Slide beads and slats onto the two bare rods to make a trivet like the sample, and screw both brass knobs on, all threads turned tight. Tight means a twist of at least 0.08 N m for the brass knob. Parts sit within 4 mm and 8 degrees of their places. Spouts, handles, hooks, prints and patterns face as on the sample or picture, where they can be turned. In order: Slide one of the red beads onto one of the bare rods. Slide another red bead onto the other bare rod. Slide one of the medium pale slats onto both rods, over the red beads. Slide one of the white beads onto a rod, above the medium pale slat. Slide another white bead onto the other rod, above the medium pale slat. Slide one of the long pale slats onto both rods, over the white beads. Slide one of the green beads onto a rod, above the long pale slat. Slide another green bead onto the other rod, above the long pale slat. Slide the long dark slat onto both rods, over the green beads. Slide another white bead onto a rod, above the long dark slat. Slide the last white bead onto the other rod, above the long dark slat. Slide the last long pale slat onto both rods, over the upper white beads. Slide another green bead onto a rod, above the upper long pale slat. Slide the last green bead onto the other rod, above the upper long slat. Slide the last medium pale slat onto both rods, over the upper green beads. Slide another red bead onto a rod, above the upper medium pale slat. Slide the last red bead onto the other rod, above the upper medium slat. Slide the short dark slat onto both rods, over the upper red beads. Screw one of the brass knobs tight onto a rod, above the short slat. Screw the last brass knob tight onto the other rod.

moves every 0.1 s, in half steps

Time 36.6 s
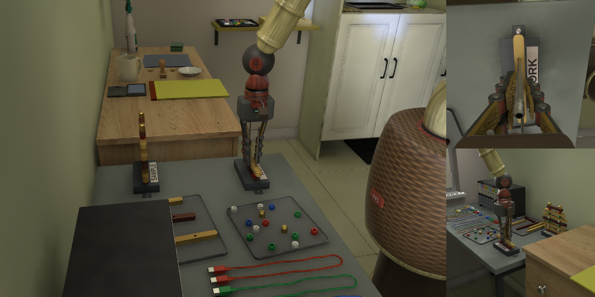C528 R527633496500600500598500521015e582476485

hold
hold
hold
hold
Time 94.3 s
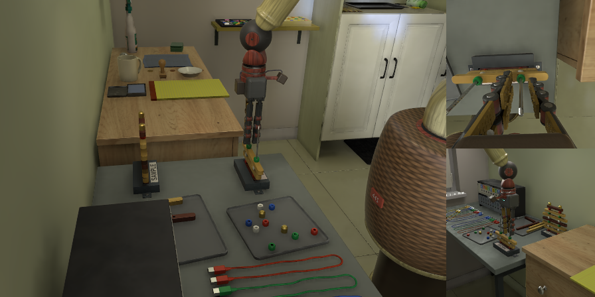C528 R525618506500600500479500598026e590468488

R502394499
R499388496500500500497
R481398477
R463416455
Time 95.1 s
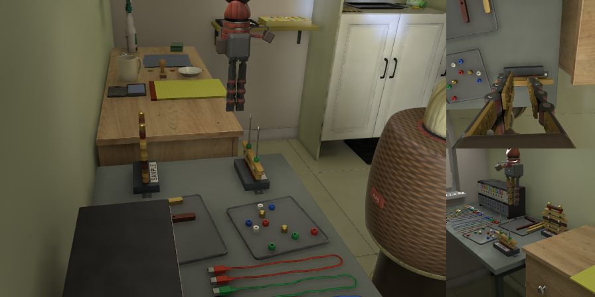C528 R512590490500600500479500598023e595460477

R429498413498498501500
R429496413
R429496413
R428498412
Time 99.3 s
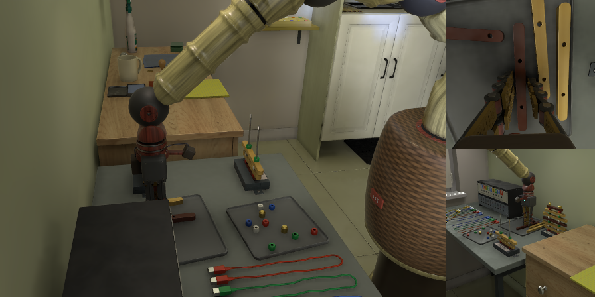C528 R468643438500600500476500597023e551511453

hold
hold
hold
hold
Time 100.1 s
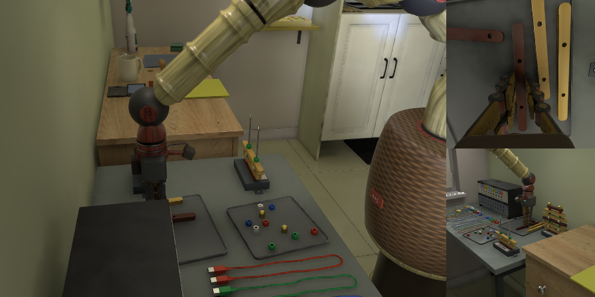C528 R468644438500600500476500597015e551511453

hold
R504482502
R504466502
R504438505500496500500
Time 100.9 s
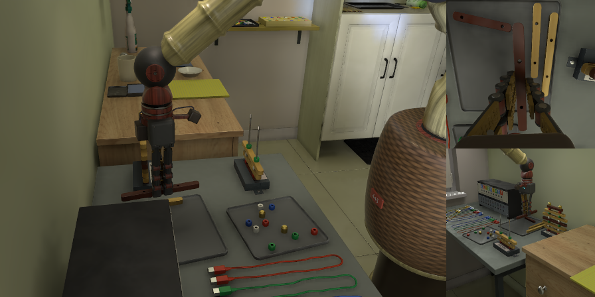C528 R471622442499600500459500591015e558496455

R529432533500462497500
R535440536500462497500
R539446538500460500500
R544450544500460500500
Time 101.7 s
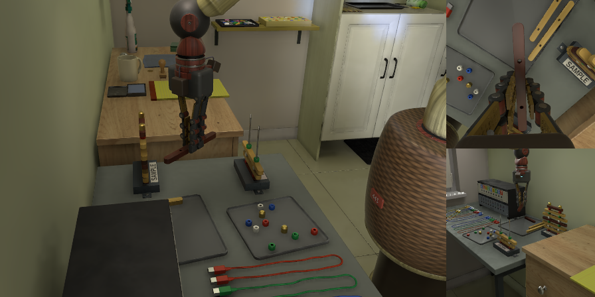C528 R487603458500600500418500557015e575475465

R553472552500462500500
R553476552502460499500
R553476552502460499500
R553480552502462499500
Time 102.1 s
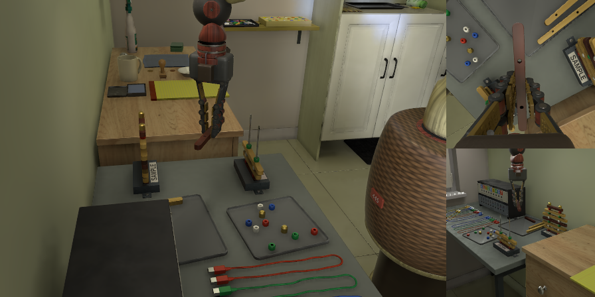C528 R500598471500600500404500528015e584467470

R554480554500462500500
R553478552500462500500
R553478552500462497500
R556478553500460497500
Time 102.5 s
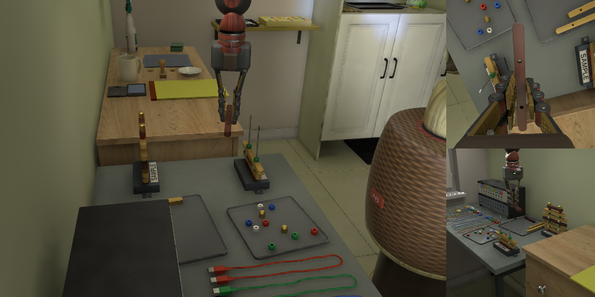C528 R511594482500600500400500499015e593462475

R556480553502462499500
R560484557500470500500
R560492557500480500500
R541506541500490500500
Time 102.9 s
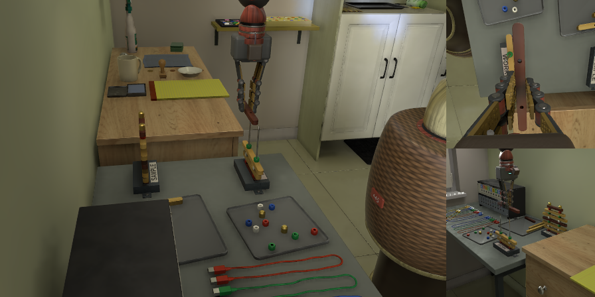C528 R522592494499600499402499480015e602457479

R519516520502496499500
R505514503
hold
hold
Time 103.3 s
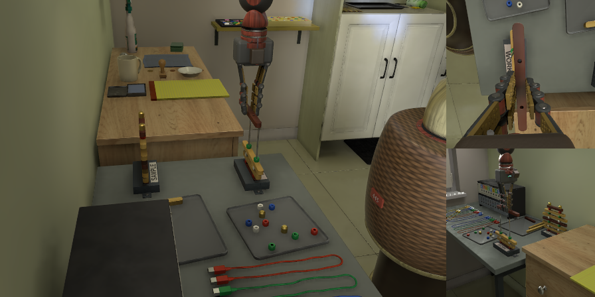C528 R523595495500600500402500479015e602458480

hold
hold
hold
hold
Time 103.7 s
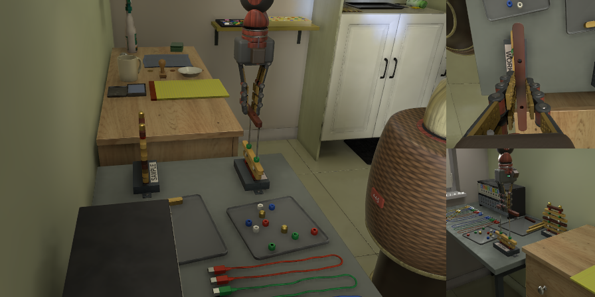C528 R524595495500600500402500479015e602458480

R502498499
hold
hold
R514498501
R524502504
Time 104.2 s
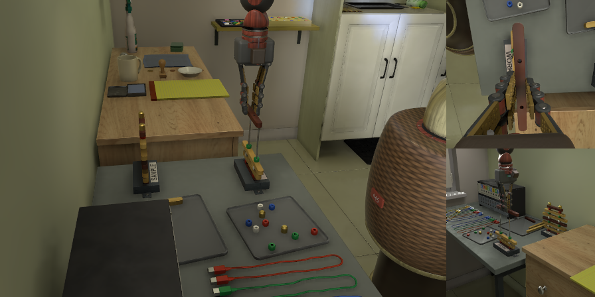C528 R524595495500600500402500479015e602457480

R522510505
R515514503
R506518501
R503518500
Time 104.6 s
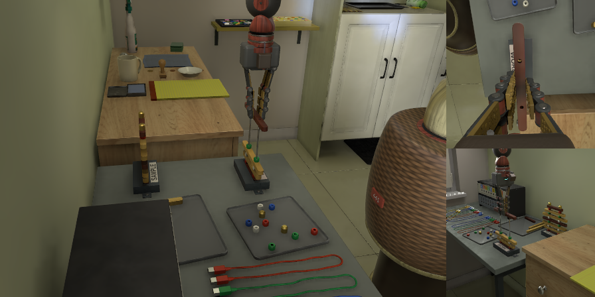C528 R527598496500600500402500479015e602458480

R503522500
R503530500
R503552500
R502572499
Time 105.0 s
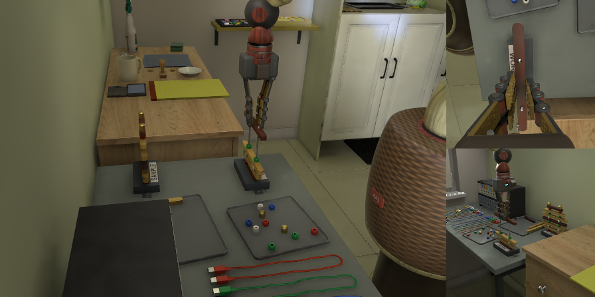C528 R527606496500600500402500479015e598461481

R502576499
R502568499
R503546500
R504526499501500502511
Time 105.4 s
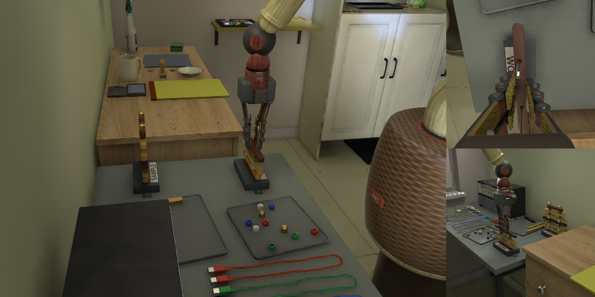C528 R527620496500600500402500479015e589469483

R504508499
hold
hold
hold
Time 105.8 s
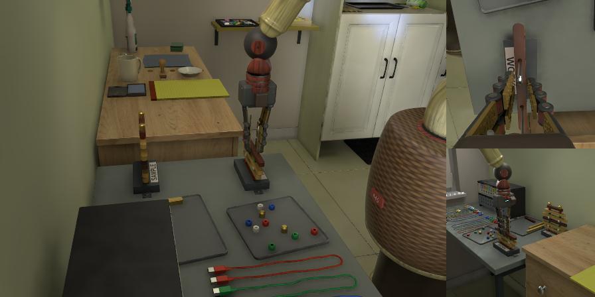C528 R527623496500600500402500479021e589469483

hold
hold
hold
R502484499
R502468499
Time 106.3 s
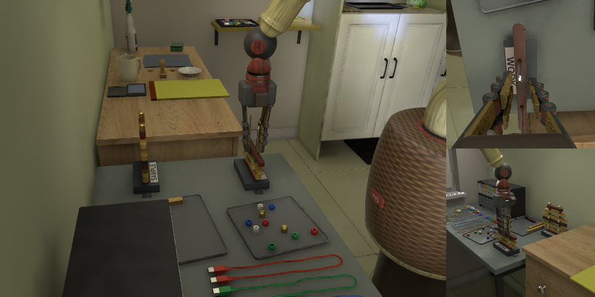C528 R527622496500600500402500479026e589469483

R500440500
R503418500
R503400500
R502394496
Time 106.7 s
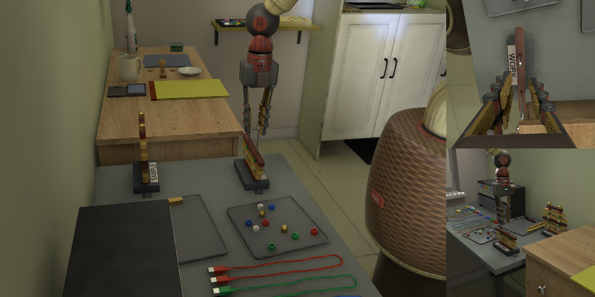C528 R527609496499600500402500479026e598461481

R500404469499504498500
R499424439499508498500
R499454410499514498500
R499478395500518500500
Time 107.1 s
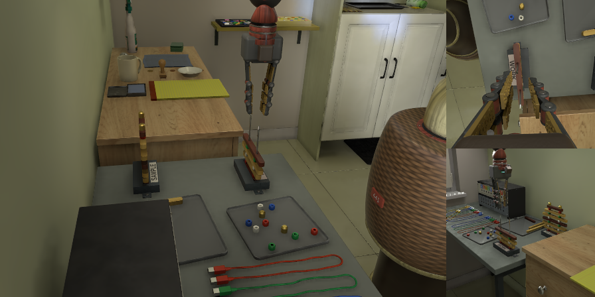C528 R527591487499600500401499483026e607454475

R502498388500518500500
R502508388499518498500
R501518391499518498500
R501530396497518500500
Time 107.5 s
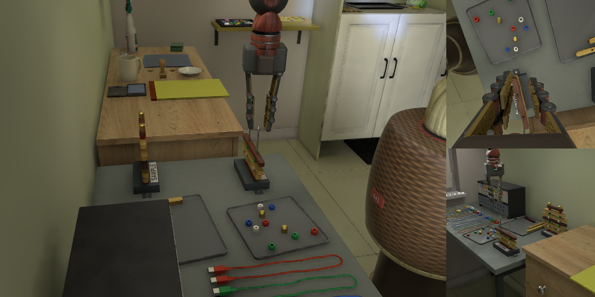C528 R527592461500600501400500498026e606455467

R500546402498518501500
R501560409498518501500
R501574422498518501500
R502586436497518500500
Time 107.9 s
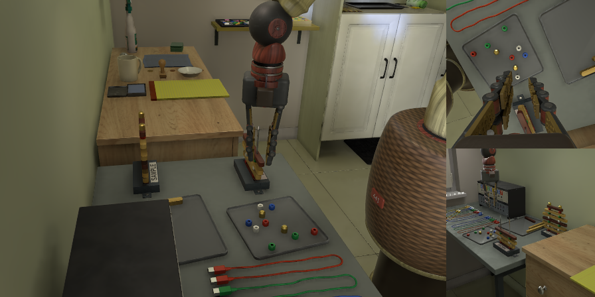C528 R527602443500600501400500510026e599461458

R502596455497518500500
R502602467498518501500
R503600482498514501500
R504588492497510503500
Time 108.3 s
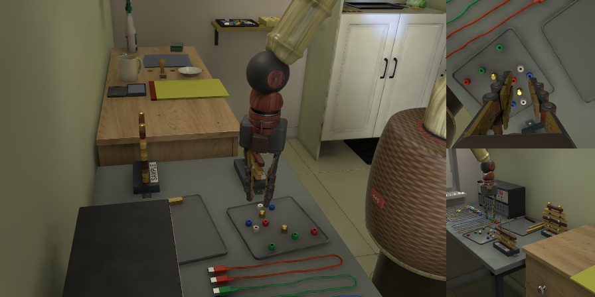C528 R527625433501600501403500524026e587472451

R504564499
R501538502
R503516503
hold
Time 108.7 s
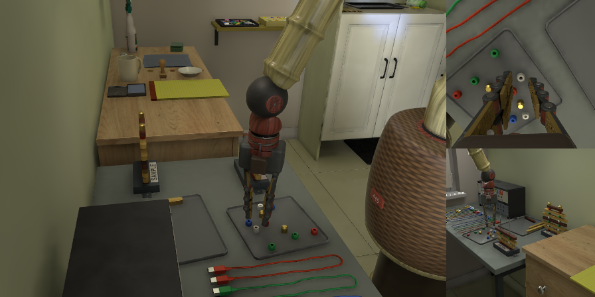C528 R527635433500600500403500526026e582478450

R501498502500500500500
R501498502
hold
R503502503
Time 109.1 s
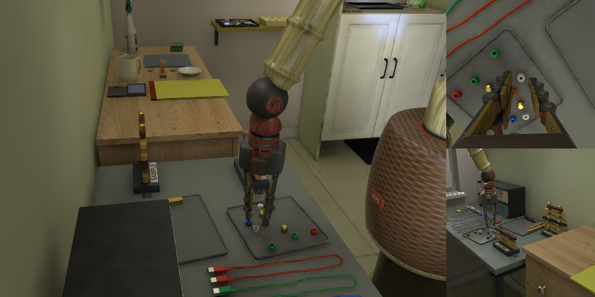C528 R527635433500600500403500526026e582478450

R501506504
R501514504
R498520504
R500524503
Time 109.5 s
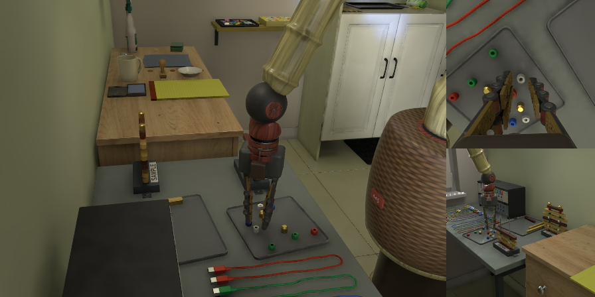C528 R527638433500600500403500526026e580480449

R500524503
R504518502
R503510503
hold
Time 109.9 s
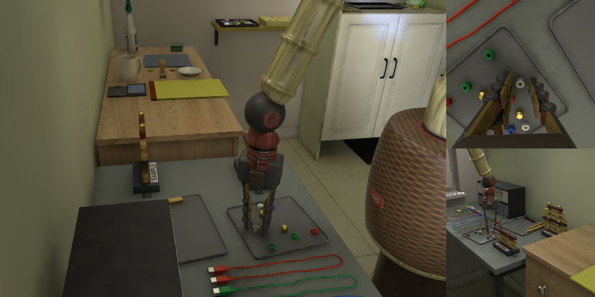C528 R526643433500600500403500526026e577483449

hold
R501496502500500500474
hold
hold
hold
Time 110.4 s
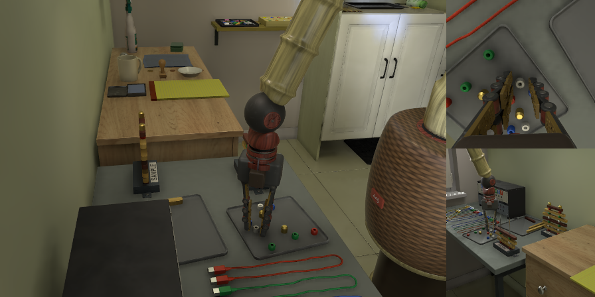C528 R526643434500600500403500526026e577483449

hold
hold
hold
hold
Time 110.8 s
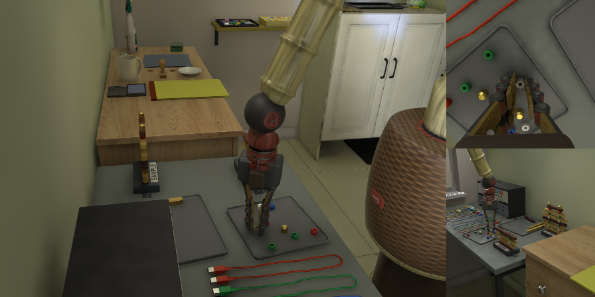C528 R526643434500600500403500526014e577483449

hold
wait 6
R503496503
hold
hold
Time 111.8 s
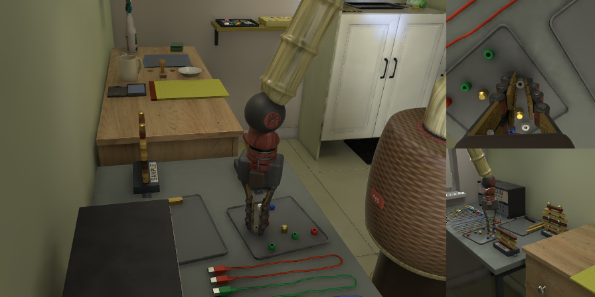C528 R527643434500600500403500526013e577483449

hold
R501484502
R500468503
R501440504500504500500
R502418506500510500500
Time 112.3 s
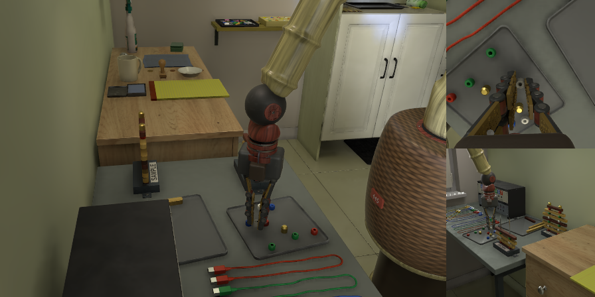C528 R527637434500600500404500527013e581479450

R502406509500522500500
R503406513500532500500
R501410520500538500500
R500412526500540497500
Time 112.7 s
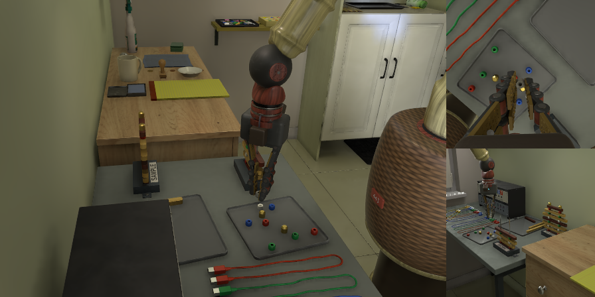C528 R527618436499600500411499546013e591467454

R504416533500538497500
R503422542500538500500
R505428550500540500500
R505434560502540499500
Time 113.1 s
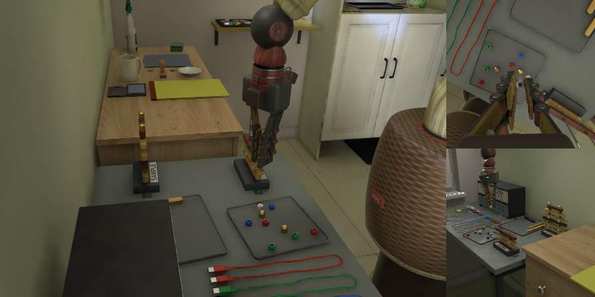C528 R527601444499600499428500570013e601459460

R506448570502538499500
R505460579502538499500
R504470584502538499500
R505476586500538500500
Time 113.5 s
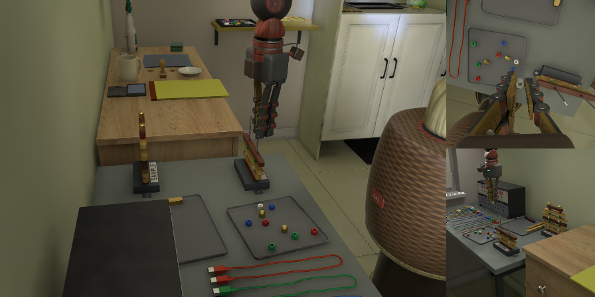C528 R528592460500600500450500587013e607455467

R508482586500538500500
R507482587503538500500
R505488589503530500500
R506496583502520499500
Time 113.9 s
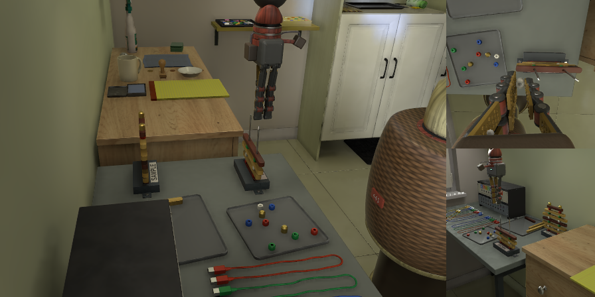C528 R529589479500600499475500597013e609453473

R505510557502510499500
R503518529
R502514506
R502504499501500502500
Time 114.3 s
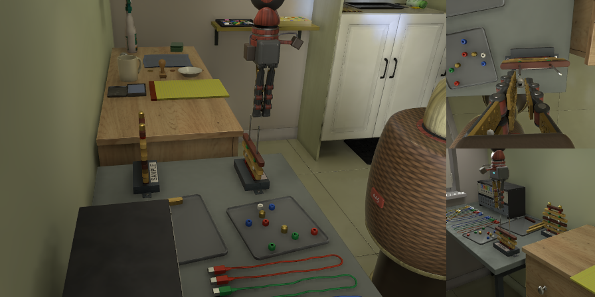C528 R529593487500600500479500598013e607455476

hold
hold
R503496500
hold
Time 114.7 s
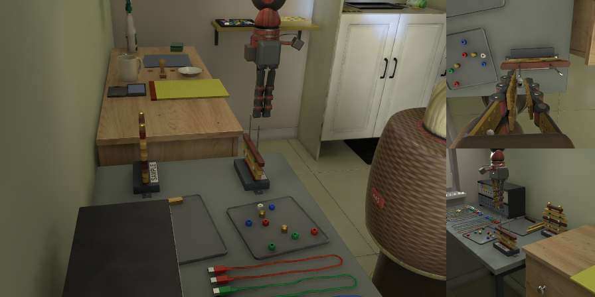C528 R529593487500600500479500598013e608455476

R502496499
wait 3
R502506499
R502516499
R503524500
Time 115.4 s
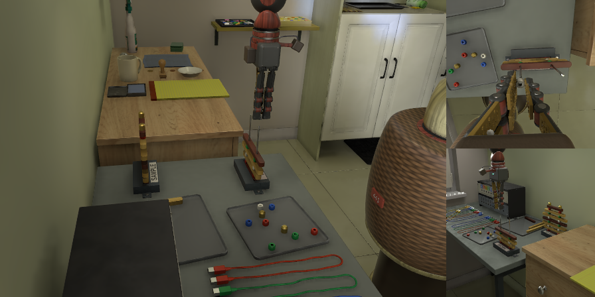C528 R529594486500600500479500598013e607455476

R501524502
R501520502
R503516500
R503520500
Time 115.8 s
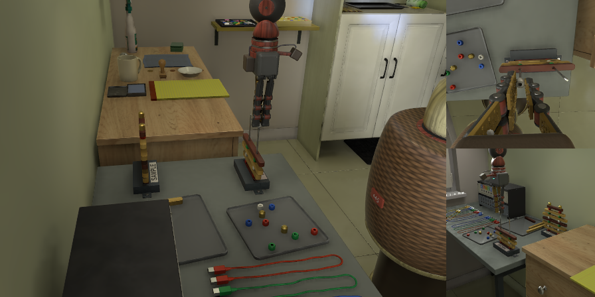C528 R529599486500600500479500598013e604457477

R503532500
R503550500
R502564499
R502564499
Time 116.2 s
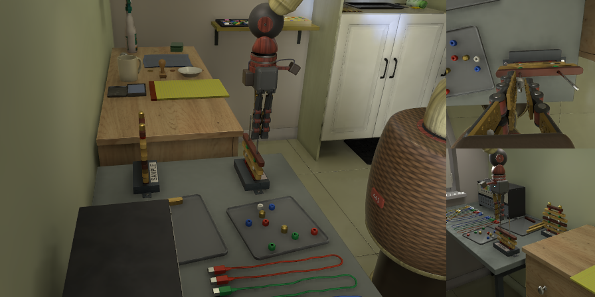C528 R529608486500600500479500598013e597462477

R503552500
R503534500
R503518500498500501513
R503506500500500500500
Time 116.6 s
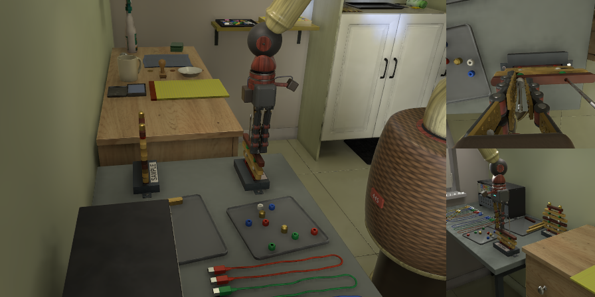C528 R529619486500600500479500598013e592466478

hold
hold
hold
hold
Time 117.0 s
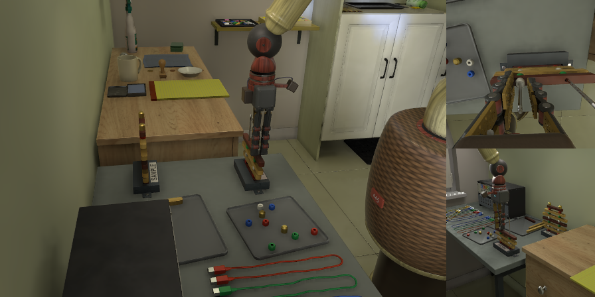C528 R529619486500600500479500598026e592466478

hold
hold
R503484500
R503468500
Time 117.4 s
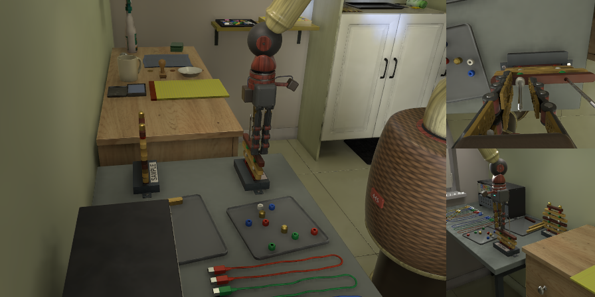C528 R529617486500600500479500598026e592466478

R500440500
R502418499
R502402499500502500500
R503404495500506500500
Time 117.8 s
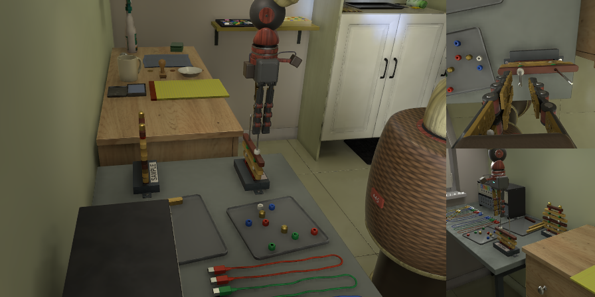C528 R529603486500600500480500598026e602459477

R503424485500518500500
R501450473500530500500
R502472467499538498500
R502482467499538498500
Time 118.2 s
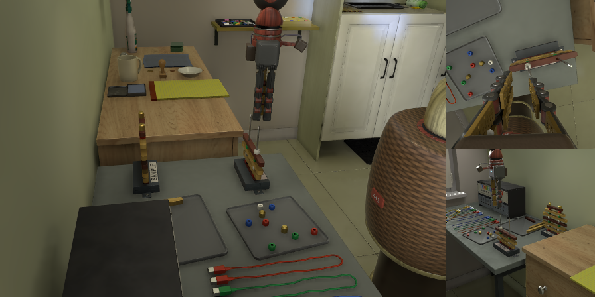C528 R530591480500600500503500600026e609454474

R503488469500538500500
R505490468500538500500
R505492468500538500500
R505496468500538500500
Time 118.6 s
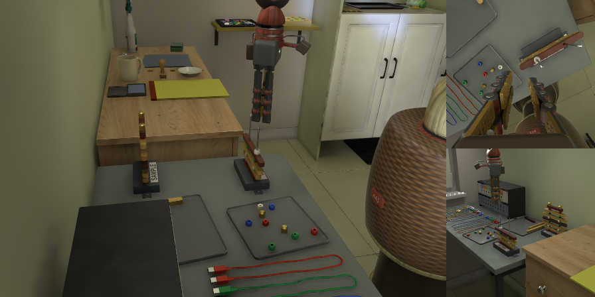C528 R530590474500600500527500596026e610453472

R505498468500538500500
R503500469500538500500
R503504469498538501500
R504510471498538501500
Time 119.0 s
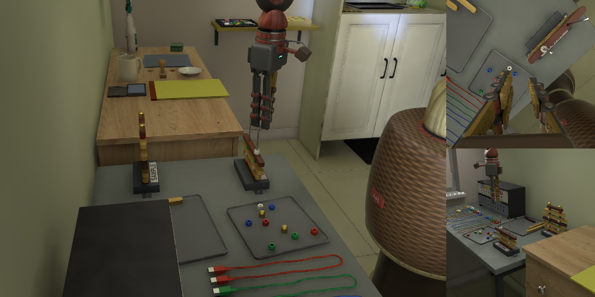C528 R530590467500600501553500585026e610453469

R504516473500538500500
R504520476499538498500
R502524480497538500500
R503524485498538501500
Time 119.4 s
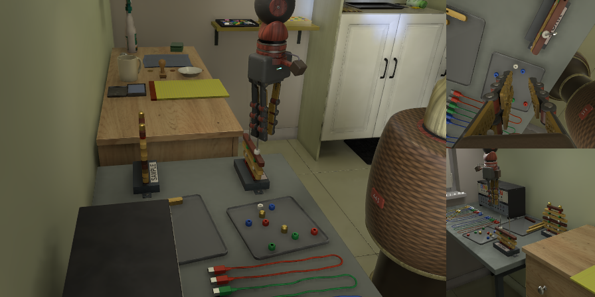C528 R530596461500600500577500564026e607455467

R503524487501538502500
R504526489500538500500
R504530489498538501500
R502530490498538501500
